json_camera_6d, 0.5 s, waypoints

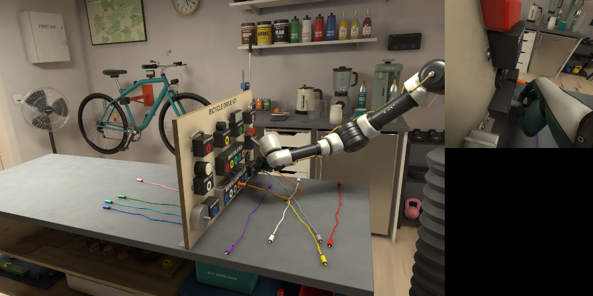R 147 108 1363, -37 79 49, 51 -27 82, 0, tips 14 37 105, 19 57 108, 6 45 62, -10 43 56, -22 42 51. Base. Camera 560, -5 -96 -29
{"arm": {"position": [0.147, 0.108, 1.363], "rotation": [-0.780, -0.549, 0.300, 0.506, -0.273, 0.818], "gripper": 0.000, "thumb": [0.014, 0.037, 0.105], "index": [0.019, 0.057, 0.108], "middle": [0.006, 0.045, 0.062], "ring": [-0.010, 0.043, 0.056], "little": [-0.022, 0.042, 0.051]}, "base": [0.000, 0.000, 0.000]}

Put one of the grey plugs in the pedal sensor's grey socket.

{"arm": {"position": [0.148, 0.107, 1.362], "rotation": [-0.779, -0.550, 0.302, 0.508, -0.272, 0.817], "gripper": 0.006, "thumb": [0.014, 0.031, 0.106], "index": [0.018, 0.063, 0.108], "middle": [0.006, 0.045, 0.063], "ring": [-0.010, 0.043, 0.055], "little": [-0.021, 0.041, 0.052]}, "base": [0.000, 0.000, 0.000]}
